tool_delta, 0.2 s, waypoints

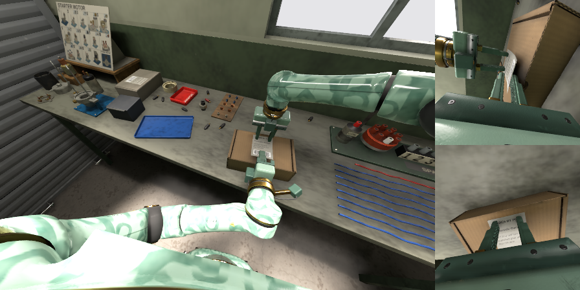R 178 420 373, 1 100 2, 97 -1 -26, 37. L 149 412 276, 24 25 94, -5 97 -25, 14. Base. Camera 508, 0 78 62, 100 0 0

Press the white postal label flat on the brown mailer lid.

R501500495500500500501 L500502486501500500500 B500500500
